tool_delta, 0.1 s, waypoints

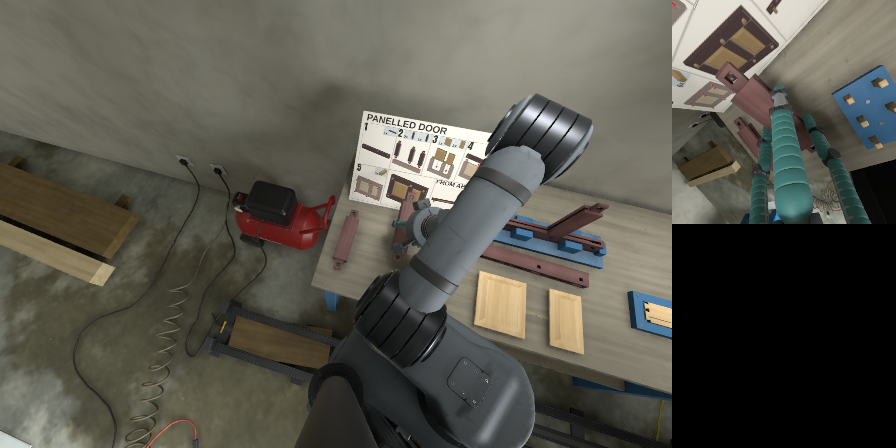R 215 797 342, -6 91 40, 97 15 -19, 64. Base. Camera 1715, 0 91 41, 100 0 0

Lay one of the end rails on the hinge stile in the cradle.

R558568471507542499486 B500501500
